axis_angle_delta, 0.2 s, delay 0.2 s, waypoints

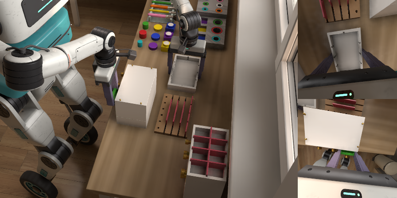R 387 -42 112, 5 2 -100, 25 -97 0, 49. L 539 264 17, 0 0 -100, -97 -24 0, 110. Base. Camera 871 -745 1090, -28 58 -76, 90 44 0

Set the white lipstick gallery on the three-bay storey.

right position: 0.2 0.0 0.0; rotation: 0.22 -0.97 0.04 0.2; gripper: 3.9
left position: 0.0 -0.1 0.0; rotation: -0.79 0.37 0.49 0.3; gripper: 10.0
base: 0.0 0.0 0.0
